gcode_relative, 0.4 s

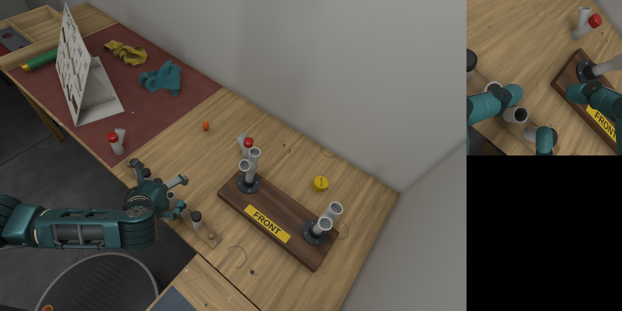R 383 -247 165, 73 -10 -68, 3 -99 17, 50, tips 0 -33 152, 29 17 152, -29 17 152. Base. Camera 120 -510 832, 54 22 -81, 44 -90 6

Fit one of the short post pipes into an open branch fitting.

G91 G1 X1.1 Y18.1 Z-26.1 A6.8 B0.0 C-5.7 S49.8
